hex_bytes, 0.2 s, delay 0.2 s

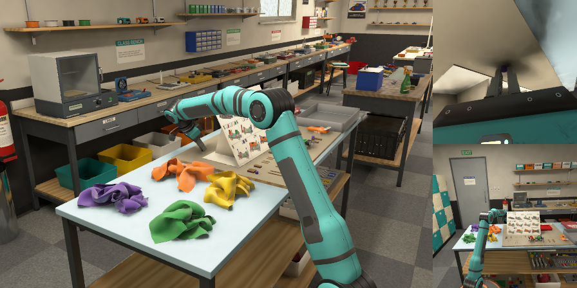R -62 586 1606, 49 83 27, -47 0 88, 12. Base. Camera 618, 0 33 94, 100 0 0

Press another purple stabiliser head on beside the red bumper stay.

6A97EC663800800800FFF800800800
